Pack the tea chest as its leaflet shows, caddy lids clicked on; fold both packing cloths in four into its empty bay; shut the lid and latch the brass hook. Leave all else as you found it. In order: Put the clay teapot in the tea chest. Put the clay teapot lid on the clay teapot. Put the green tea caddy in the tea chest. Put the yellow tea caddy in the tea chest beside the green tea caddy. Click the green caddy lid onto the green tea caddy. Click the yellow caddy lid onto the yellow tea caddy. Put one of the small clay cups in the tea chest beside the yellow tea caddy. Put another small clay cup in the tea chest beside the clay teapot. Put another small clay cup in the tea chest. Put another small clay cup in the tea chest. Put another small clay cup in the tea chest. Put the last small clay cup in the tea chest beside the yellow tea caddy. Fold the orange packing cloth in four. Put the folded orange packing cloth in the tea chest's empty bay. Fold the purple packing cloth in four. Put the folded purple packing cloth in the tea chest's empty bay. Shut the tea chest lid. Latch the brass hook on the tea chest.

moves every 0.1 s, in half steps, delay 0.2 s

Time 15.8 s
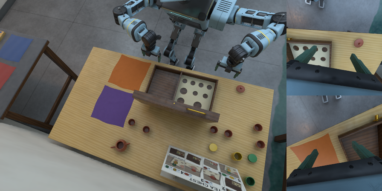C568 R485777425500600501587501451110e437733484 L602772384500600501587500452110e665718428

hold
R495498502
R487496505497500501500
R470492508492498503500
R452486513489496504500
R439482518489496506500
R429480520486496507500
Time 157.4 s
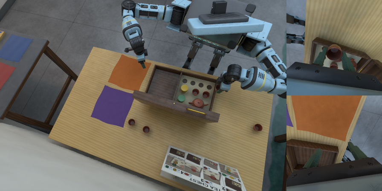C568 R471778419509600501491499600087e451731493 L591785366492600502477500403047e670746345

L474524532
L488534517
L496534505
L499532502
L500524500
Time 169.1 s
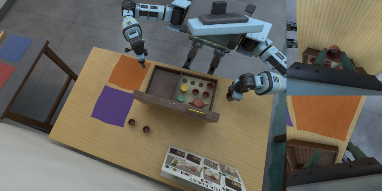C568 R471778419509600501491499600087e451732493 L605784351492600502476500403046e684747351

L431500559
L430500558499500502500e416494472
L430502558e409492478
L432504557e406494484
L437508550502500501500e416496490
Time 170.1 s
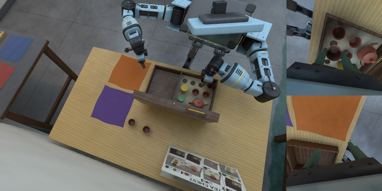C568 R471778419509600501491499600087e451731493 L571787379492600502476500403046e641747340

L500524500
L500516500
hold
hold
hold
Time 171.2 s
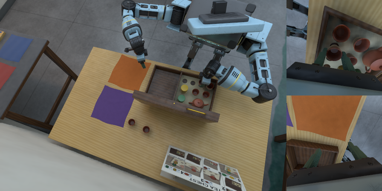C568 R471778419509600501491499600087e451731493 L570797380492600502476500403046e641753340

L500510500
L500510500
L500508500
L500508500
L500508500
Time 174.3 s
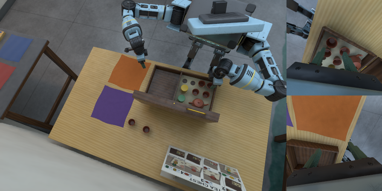C568 R471778419509600501491499600087e451731493 L584783371493600500495500400055e656746341

L565492459501470498500
L563494458499470497500
L563494458499470497500
L563494458502470496500
L563494458502470496500
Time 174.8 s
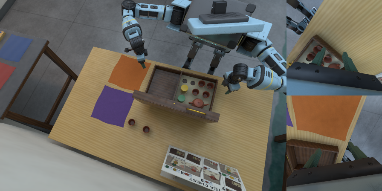C568 R471778419509600501491499600087e451731493 L602779359496600500522501403055e678744348

L563494458501470498500
L563494458501470498500
L562494460501472498500
L562494460501472498500
L560494459499472497500
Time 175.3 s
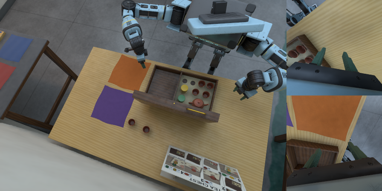C568 R471778419509600501491499600087e451731493 L619778347498600500549501413055e693744358

L554494463499472497500
L541494473501480498500
L527496484501488498500
L512500492
L503500497500498500500
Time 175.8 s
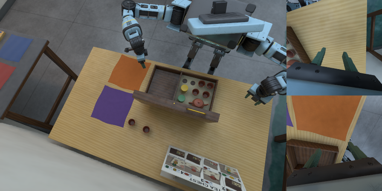C568 R471778419509600501491499600087e451731493 L634776337499600500569501428055e702744366

hold
L500500500
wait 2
R504500500499498497500
R510500498498498495500
R514500498498496490500
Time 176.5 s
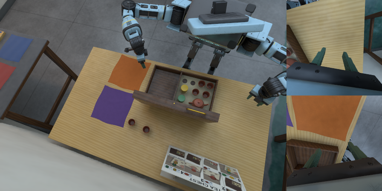C568 R471778419509600501491499600087e451731493 L636776336499600500571501429055e703744367

R519500498497494488500
R524500496496492485500e501496503
R529498494495492482500
R533496491494492480500
R537494491493490477500
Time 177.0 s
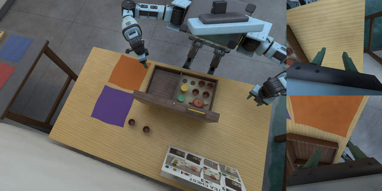C568 R475778418517599500487503599087e451731494 L636776336499600500571501429055e703744367

R540492490490490473500e501498503
R543486489487490470500e502494505
R545480488486492467500e501498507
R547476484485494467500e500504504
R547472480483494466500e499504506
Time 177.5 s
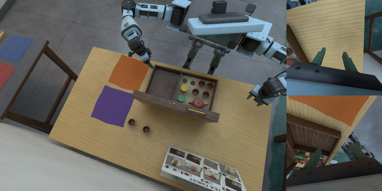C568 R486776415541591494480515597087e451731494 L636776336499600500571501429055e703744367

R545466479482496463500e500502504
R540460474478498461500e500504504
R537452471476502461500e499508506
R532448468474506460500e500508504
R523442464474508460500e500502509
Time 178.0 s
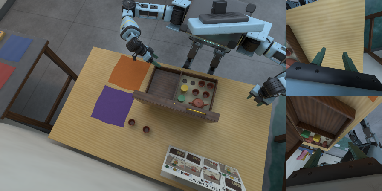C568 R498767409569570482484538591087e451732495 L636776336499600500571501429055e703744367

R512440459474512462500e500502504
R503436455474518462500e500504504
R491438452474524462500e500506509
R477438450475528464500e501502507
R463442450478532466500e501502507
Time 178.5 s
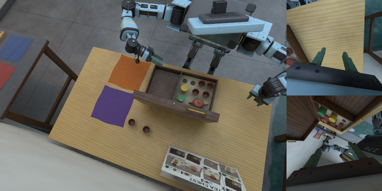C568 R504751399586534461512561579087e451733497 L636776336499600500571501429055e703744367

R451448449482536468500e500508509
R438456448483540470500e500506509
R428466450486542474500e500506504
R421478451489544480500e500504504
R416492453492548488500e500504504
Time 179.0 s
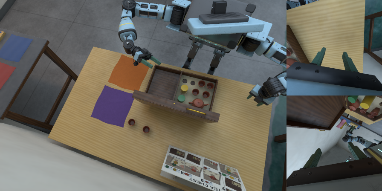C568 R492737385573498432553565555087e451734499 L636776336499600500571501429055e703744367

R418504454496548498500e499506502
R429516459498542508500e499502493
R444524463501536518500e498504490
R455530468504532526500e499500488
R463536474509528528500e499500488
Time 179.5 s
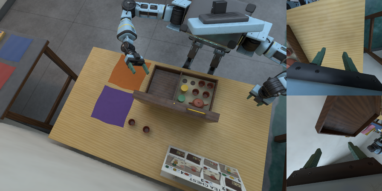C568 R471735372539488408574563523087e451735499 L636776337499600500571501429055e703744367

R471538478513522530500e499500488
R473542481516518532500e498504490
R476546485519516531500
R481554489524514529500e499502488
R485560495530510527500e499502488
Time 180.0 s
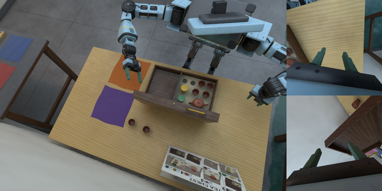C568 R461746365517505402558580514087e450735495 L636776336499600500571501429055e703744367

R488568503538504524500e499504488
R490564513539502516500e498508495
R492556523540504503500e499506497
R491546533540508490500e499508502
R491534540536514479500e500504504
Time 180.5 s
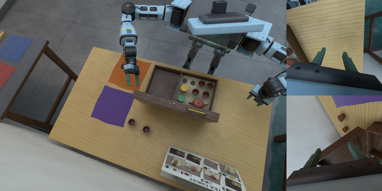C568 R457762365506536407541584535087e450736493 L636776336499600500571501429055e703744367

R487524543534520474500e500502509
R485514546531524470500e500504513
R485510548529526469500e500506513
R486506549527528470500e500506513
R486504549526530472500
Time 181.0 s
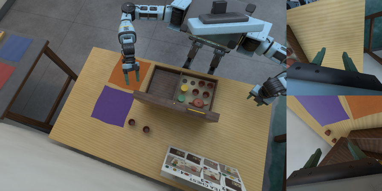C568 R454771376504564423562559552087e450738495 L636776336499600500571501429055e703744367

R488502550525528474500
R492500547522526475500
R494500546521526479500e500506513
R495498544520524481500e500508509
R497498540518520484500e501504507
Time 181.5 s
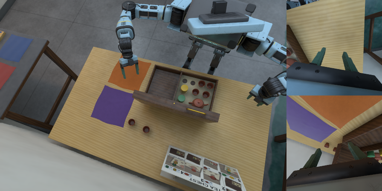C568 R450771389504579439587527542087e450738499 L636776336499600500571501429055e703744367

R497498536517518486500
R498498532515516487500
R498496528511514490500
R499496526510512492500
R500498520510510493500
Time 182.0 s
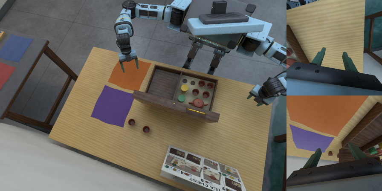C568 R449771400506588452596508527087e451739501 L636776336499600500571501429055e703744366

R500498515507508494500
R499498511
R499500506503502499500
hold
hold
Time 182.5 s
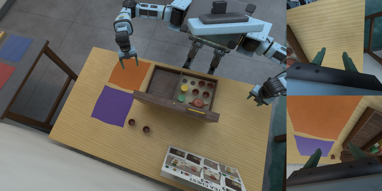C568 R449770405508590458598500519087e451739503 L636776336499600500571501429055e703744366

hold
B500498501
B501495503
B501492506
B502489509
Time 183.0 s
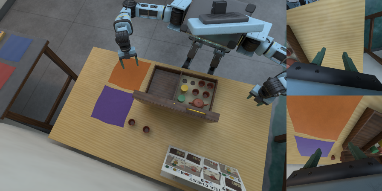C568 R449770406508591459598500518087e451739503 L636776337499600500571501430055e703744367

B502485511
B502482513
B503479515
B504477517
B504474519
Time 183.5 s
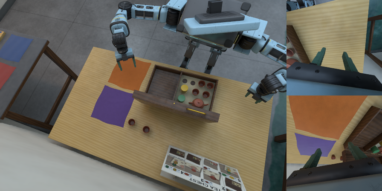C568 R445770403509591459597500522087e443739500 L634776341499600500574501433055e700744373

B504472521
B505470523
B505468524
B505466525
B506464526
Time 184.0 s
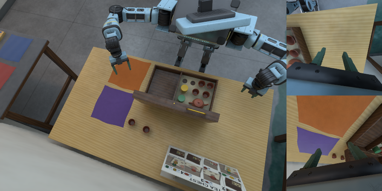C568 R436770396512591460595500530087e428739493 L629776350499600500579501439055e693744386

B506463527
B506462528
B506462528
B506462528
B506462528
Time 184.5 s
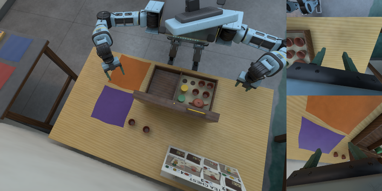C568 R425770386517591461592500540087e407739483 L622776361499600500585501447055e682744403

B507462529
B507462528
B506463527
B505464526
B505466525
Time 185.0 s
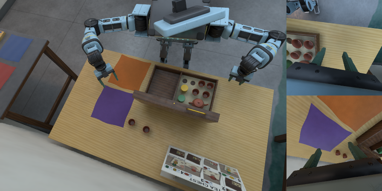C568 R415770375521591463587500549087e387739469 L614776371499600500590501457055e669744420

B505468524
B505470523
B505471521
B504474519
B503477517
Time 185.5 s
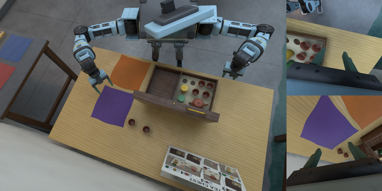C568 R408770365524591465582500557087e371739455 L606776379499600500594501465055e656744433

B503479516
B503482513
B502485511
B501488509
R502498501 B501492506
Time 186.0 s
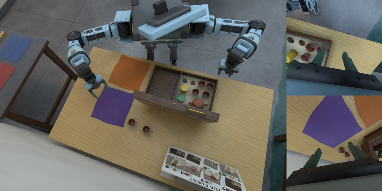C568 R403770358526591467578500562087e360739445 L600776384499600500596501471055e647744441

B501495503
hold
hold
hold
R507504490498498499500
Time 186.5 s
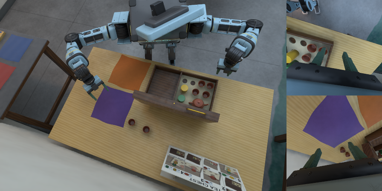C568 R402770356527591467577500563087e357739442 L599776385499600500596501472055e643744444

R514508474499494497497
R527516455497488497500
R537520438495482496497
R543522430494480493500
R545524426494480493497
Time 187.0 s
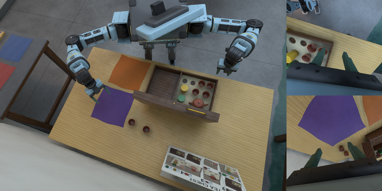C568 R407773349531590468573500568080e359739437 L599776385499600500596501472055e643744444

R545526426493480492500e534502434
R546524424493480492497
R545522426492482494500
R548524429494482495497
R555522437494484493500
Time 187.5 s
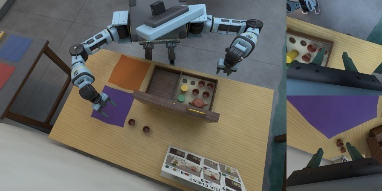C568 R419779328543585470558499581074e369740418 L599776385499600500596501472055e643744444

R564522448495486496497
R573520461497488497500e551508455
R580518469497490497500e553504456
R583516472496492498500
R585516473498492499500
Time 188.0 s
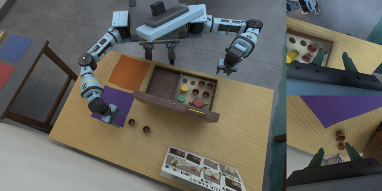C568 R434785314550582474547499588068e383744402 L599776385499600500596501472055e643745444

R582520474499492497500
R578516474499494497497
R565518479498496499500
R554516483e546502477
R544514485
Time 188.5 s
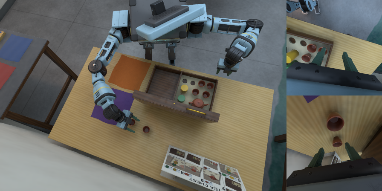C568 R458790306554581477539500592065e400747391 L599776385499600500596501472055e643744444

R536512488500500500500
R527510490
R518506495
R508502497
hold
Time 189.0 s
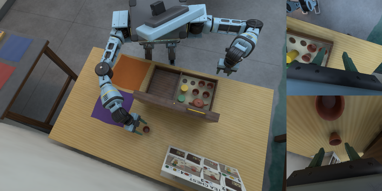C568 R469794303554581477539500592065e411748387 L599776385499600500596501472055e643744444

hold
hold
R507506499
R516512499
R521520498
R519524498
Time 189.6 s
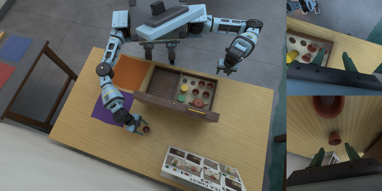C568 R470794302554581477539500592065e412749387 L599776385499600500596501472055e643744444

R512528497
R507528499500500500497
R503522499
R503516499
hold
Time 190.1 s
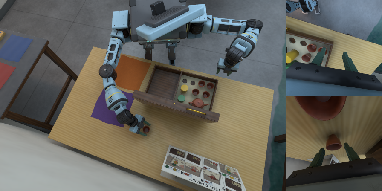C568 R474802302554581477539500592063e416752386 L599776385499600500596501472055e643744444

R500504500
R500500500500500500497
hold
R500500500500500500497
hold
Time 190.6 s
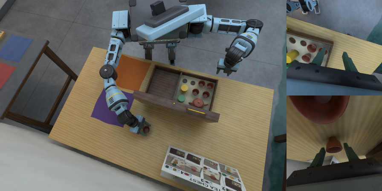C568 R474803302554581477539500592059e416754386 L599776385499600500596501472055e643744444

R500500500500500500497
hold
R500500500500500500497
hold
R500500500500500500497
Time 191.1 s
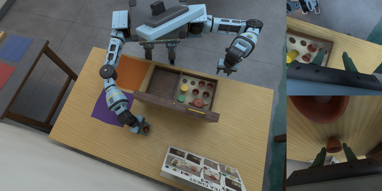C568 R474803302554581477539500592050e416754386 L599776385499600500596501472055e643744444

hold
R500500500500500500497
hold
R500500500500500500497
hold
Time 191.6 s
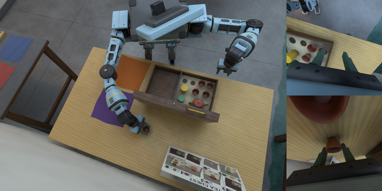C568 R474803302554581477539500592046e416754386 L599776385499600500596501472055e643744444

hold
R500500500500500500497
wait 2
R497492501
R495482502
R492466503
R489456506e484472501
R479454508e476470504
R468456512e465476510
R448466518e448484518
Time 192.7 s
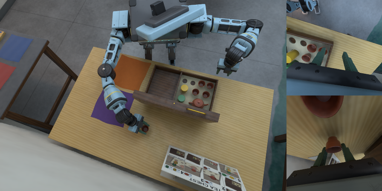C568 R472797302554581477539500592046e414750386 L599776385499600500596501472055e643744444

R435474523e439488523
R423480529e431492530
R418482531e431494535
R418482531e438494535
R422482530e440494539
